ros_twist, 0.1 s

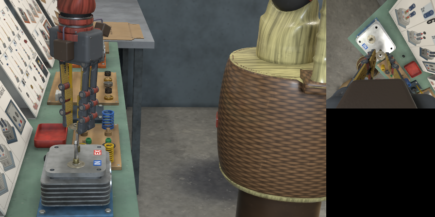R 482 458 156, 0 0 -100, 92 -38 0, 31. Camera 225 1397 534, 9 -94 -34, -99 -11 5

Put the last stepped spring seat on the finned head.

twist: {linear: {x: 0.002, y: 0.001, z: -0.046}, angular: {x: 0.00, y: 0.00, z: 0.00}}
gripper: {position: 0.027}
